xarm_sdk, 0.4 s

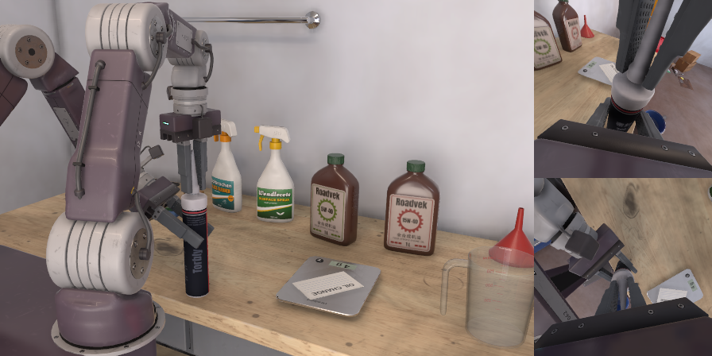R 414 -65 235, 0 0 -100, 97 -26 0, 22. L 417 -77 131, 20 -79 -57, -97 -25 0, 48. Camera -381 -681 546, 83 47 -29, 49 -87 0
right.set_servo_cartesian([414.1, -64.5, 235.2, -179.9, -0.1, 74.9])
right.set_gripper_position(167)
left.set_servo_cartesian([416.7, -76.8, 131.1, 179.8, -55.1, -75.3])
left.set_gripper_position(373)

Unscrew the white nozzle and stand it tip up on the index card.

right.set_servo_cartesian([414.4, -64.8, 235.6, -179.8, -0.2, 125.4])
right.set_gripper_position(1)
left.set_servo_cartesian([416.4, -76.0, 132.1, 180.2, -55.1, -75.7])
left.set_gripper_position(327)
